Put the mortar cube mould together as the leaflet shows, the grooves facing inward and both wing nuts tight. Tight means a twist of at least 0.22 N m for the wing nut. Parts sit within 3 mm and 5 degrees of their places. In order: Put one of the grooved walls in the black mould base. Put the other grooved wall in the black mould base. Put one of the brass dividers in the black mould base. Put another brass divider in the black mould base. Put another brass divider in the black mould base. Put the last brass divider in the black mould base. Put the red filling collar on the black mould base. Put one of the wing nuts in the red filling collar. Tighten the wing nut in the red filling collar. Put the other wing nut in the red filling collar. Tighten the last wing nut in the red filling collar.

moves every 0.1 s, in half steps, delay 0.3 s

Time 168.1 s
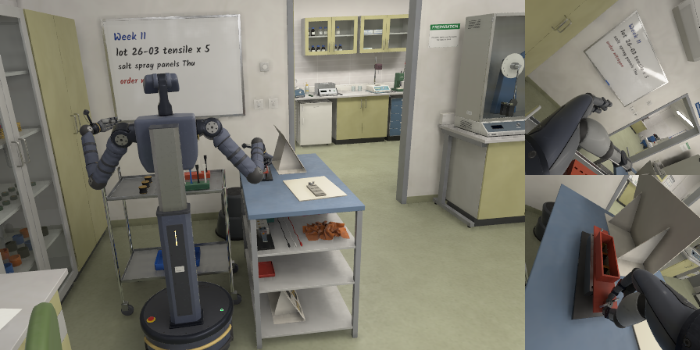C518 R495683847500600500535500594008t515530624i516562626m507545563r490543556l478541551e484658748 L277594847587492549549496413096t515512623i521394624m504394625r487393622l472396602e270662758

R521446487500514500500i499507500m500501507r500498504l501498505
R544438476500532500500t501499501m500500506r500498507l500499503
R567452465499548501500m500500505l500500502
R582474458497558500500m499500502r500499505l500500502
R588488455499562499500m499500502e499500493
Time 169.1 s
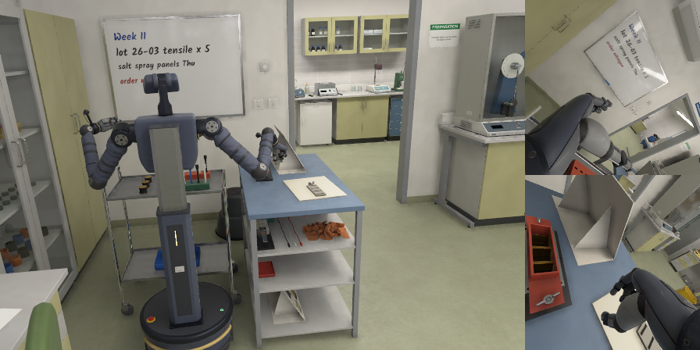C518 R524667833500600500579500562021t514522625i515572625m506544574r490540566l478539559e488654747 L277594847587492549549496413096t515512623i521394624m504394625r487393622l472396602e270662758

R588506455499562499500
R588510455499564499500
R588516455499564499500
R588522455499562499500
R579536461499556499500e517482531
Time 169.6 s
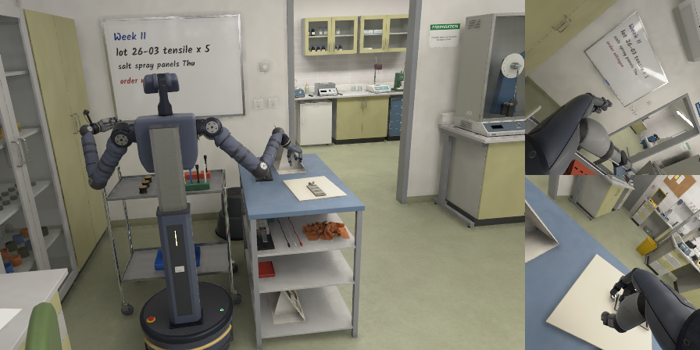C518 R548668820499600500600501507021t514522625i515572625m506544574r490540566l478539560e490653753 L277594847587492549549496413096t515512623i521394624m504394625r487393622l472396602e270662758

R565550466499546499500
R538564479499528499500
R513570493
R501558499
R500540500
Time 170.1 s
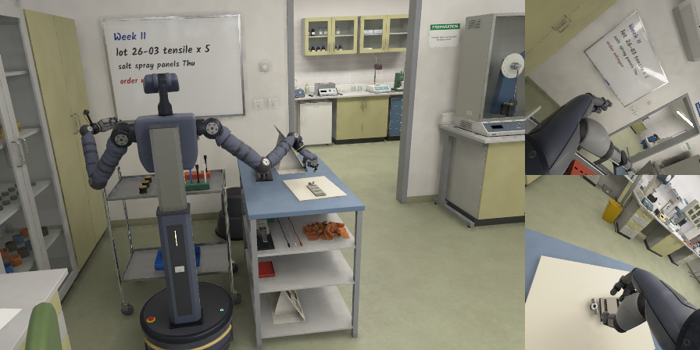C518 R566679811499600500593501462021t514522625i515572625m506544574r490540566l478539560e493650760 L277594847587492549549496413096t515512623i521394624m504394625r487393622l472396602e270662758

R500520500
R500508500
hold
hold
R497506503t500505500i500497501
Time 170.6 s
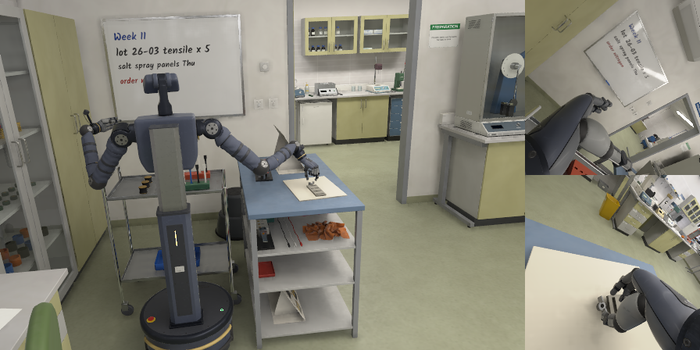C518 R567689811499600499592500462021t514522625i515572625m506544574r490540566l478539560e490653760 L277594847587492549549496413096t515512623i521394624m504394625r487393622l472396602e270662758

R497516503501502499500t500506500
R499524501t500506500i500495500
R499526501t500505500i500493500
R499524501t500505500i500493500
R500518500t500505500i500494500
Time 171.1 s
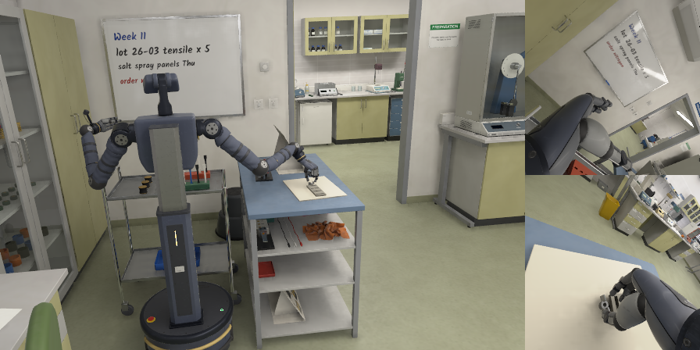C518 R566692811500600500592500461014t515527625i515569626m506544574r490540566l478539560e489654761 L277594847587492549549496413096t515512623i521394624m504394625r487393622l472396602e270662758

R499508499t500505500i501493500
Rt500501500i501493500
Rt501503499i501495499
R500502500t501508497i501492496m500500497r500501498l501500498
Rt501511496i501492496r500500497
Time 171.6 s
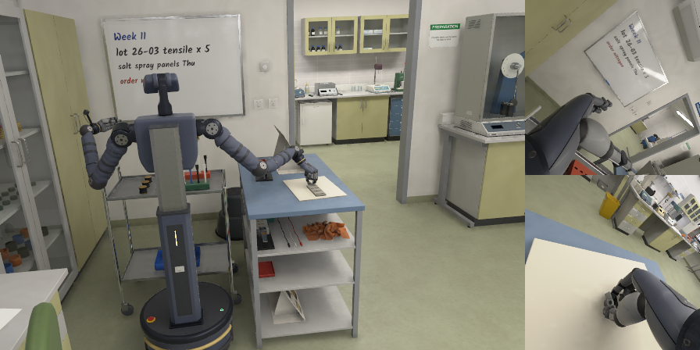C518 R566696811500600500592500461006t515532625i515562627m506544574r490540566l478539560e488655761 L277594847587492549549496413096t515512623i521394624m504394625r487393622l472396602e270662758

Rt501512497i501491497m500500497l501501497
R500496500m500500497r500500497l501500497
R500492500t501510498m500500497r500500497
R500476500i502490497m500500497r500500497l500500498
R500456500m500500497r500500497l500500498e513486493
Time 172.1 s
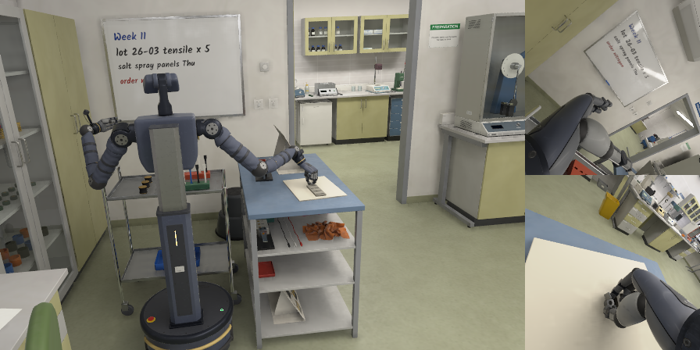C518 R566696811500600500592500461004t514533624i515561626m507544571r490540563l479539557e488655761 L277594847587492549549496413096t515512623i521394624m504394625r487393622l472396602e270662758

R501432499
R499416501500498500500t502509497i501490497m500500497r500500497l500501498
R487418518500492500500
R472432537500484500500t503509497m500500497r499501498l500501498
R454452562499472501500
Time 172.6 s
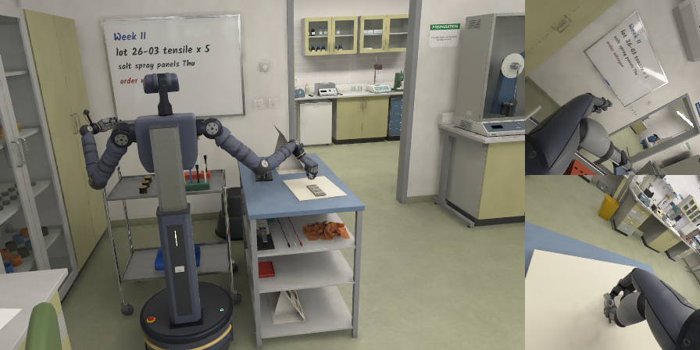C518 R566681812500600500592500462004t514533624i516560626m507544567r491540559l479539554e492651760 L277594847587492549549496413096t515512623i521394624m504394625r487393622l472396602e270662758

R437472582499464501500e504494516
R429486593500460500500m500501498r500501499l500501499e501498518
R426496596501458501500e498500524
R426500599501460501500
R426500599501462501500r500502499
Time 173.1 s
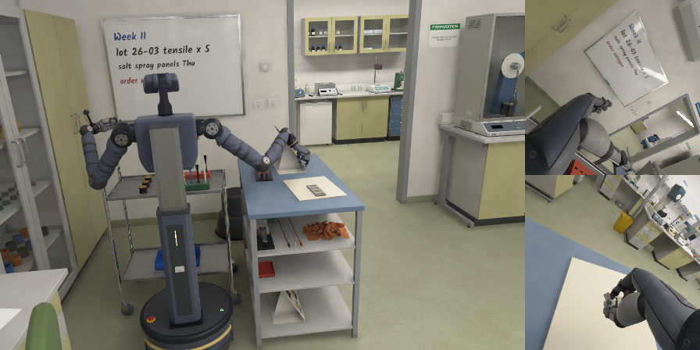C518 R552670829500600499599499488005t515533624i516560626m507545564r490541557l479541552e493649764 L277594847587492549549495413096t515512623i521394624m504394625r487393622l472396602e270662758

R426500599501466501500
R426500599501472501500
R426500599501476501500
R426500599503480500500
R426500599503486500500
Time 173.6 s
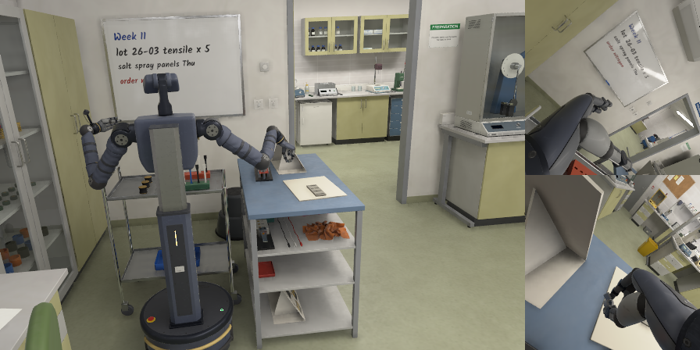C518 R532670856500600499598500521005t515533624i516560626m507545562r490543556l478541551e492648776 L277594847587492549549496413096t515512623i521394624m504394625r487393622l472396602e270662758

R423500599501490501500
R423500599500492500500
R426500596
R430504592
R433510586
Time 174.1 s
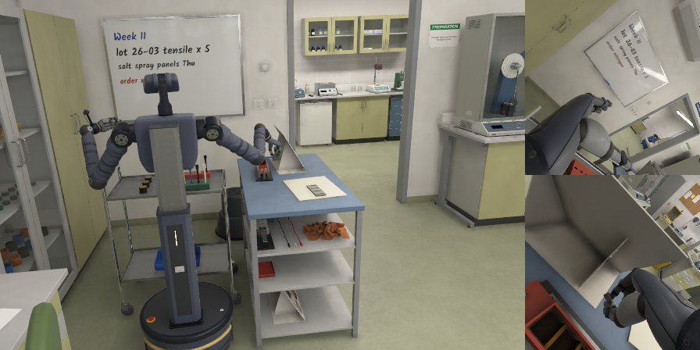C518 R511670884500600499594500534005t515533624i516560626m507545562r490543556l478541551e482647799 L277594847587492549549496413096t515512623i521394624m504394625r487393622l472396602e270662758

R442520575
R453532561
R473536535
R491532511
R500520500
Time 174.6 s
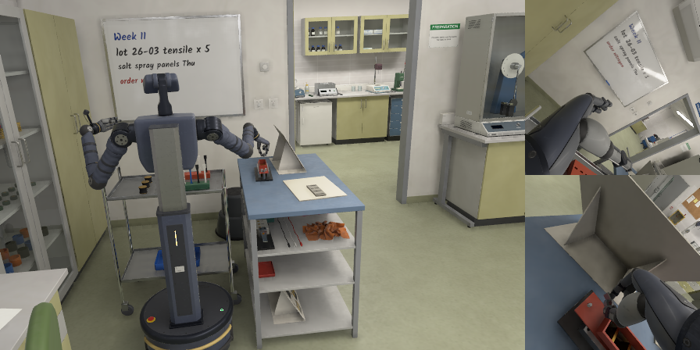C518 R494675906500600499594500534005t515533624i516560626m507545562r490543556l478541551e466642818 L277594847587492549549495413096t515512623i521394624m504394625r487393622l472396602e270662758

hold
hold
hold
hold
R501500499500500497500
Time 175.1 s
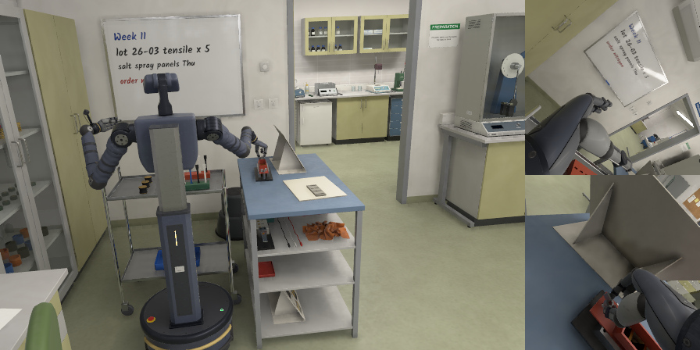C518 R493679907500600500594500534005t515533624i516560626m507545562r490543556l478541551e464643819 L277594847587492549549496413096t515512623i521394624m504394625r487393622l472396602e270662758

R501502499499500496500
R500506500
R499508501
R500508500
R500508500
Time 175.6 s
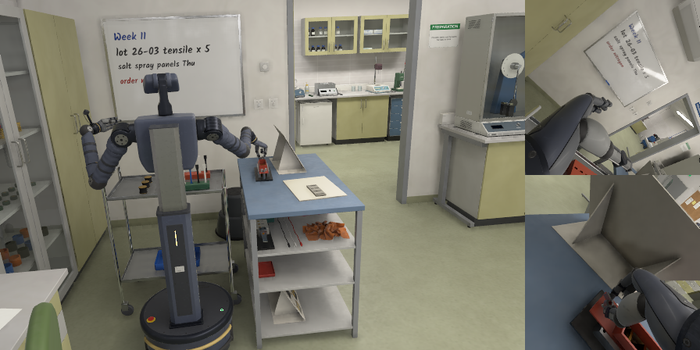C518 R493680907502600499594498534005t515533624i516560626m507545562r490543556l478541551e464643819 L277594847587492549549496413096t515512623i521394624m504394625r487393622l472396602e270662758

R500510500
R500508500
R500504500
hold
hold
